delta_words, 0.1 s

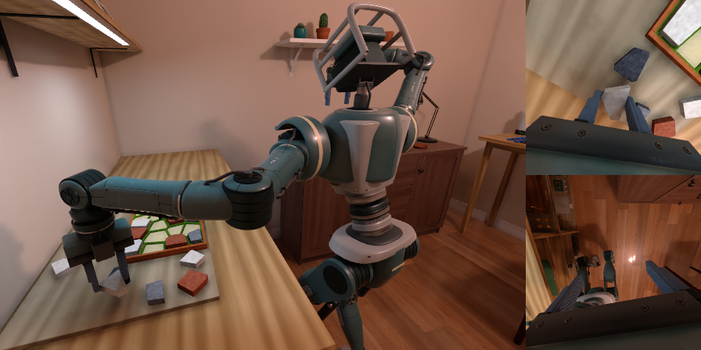R 332 102 1180, 0 100 0, 85 0 53, 110. L -326 396 427, 0 100 0, 76 0 65, 43. Base. Camera 462, 0 36 93, 100 1 0

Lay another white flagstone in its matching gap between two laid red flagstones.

R right 0 L right 9 up 10 away 43 cw 7 close 8 B500500500
